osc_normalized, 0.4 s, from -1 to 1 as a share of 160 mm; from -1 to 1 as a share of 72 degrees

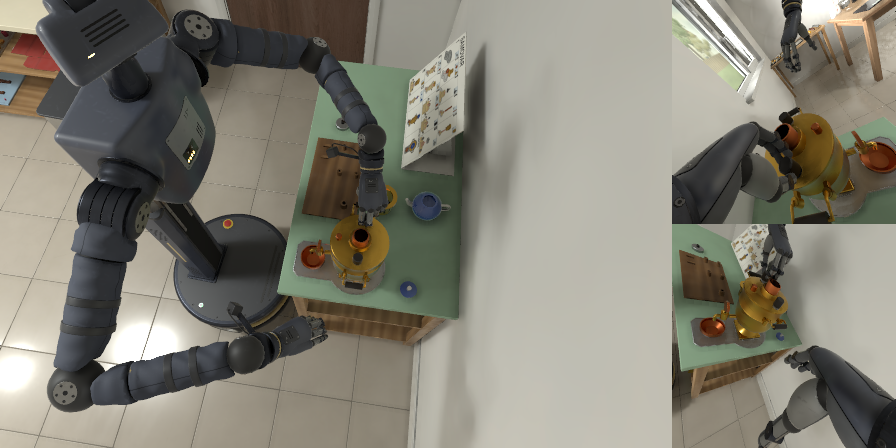R 428 -340 268, 0 0 -100, 73 68 0, 96, tips 15 -12 123, 21 106 124, 4 106 125, -13 107 122, -28 104 102. L 537 13 259, 3 -16 -99, -23 96 -16, 19, tips 15 -30 124, 24 -65 125, 6 -64 125, -10 -43 56, -22 -42 51. Base. Camera 542 -484 1313, -7 40 -92, 98 19 1

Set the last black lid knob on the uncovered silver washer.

[0.000, 0.000, 0.000, 0.000, 0.000, 0.000, -1.00, 0.000, 0.000, 0.000, 0.000, 0.000, 0.000, 0.000, 0.000, 0.000, 0.000, -0.025, 0.003, 0.000, 0.000, 0.000, -0.001, 0.001, -0.028, 0.000, 0.000, 0.000, 0.91, 0.000, 0.000, 0.000, 0.000, 0.000, 0.000, 0.000, 0.000, 0.000, 0.000, 0.000, 0.000, 0.000, 0.000, 0.000, 0.000, 0.000, 0.000]
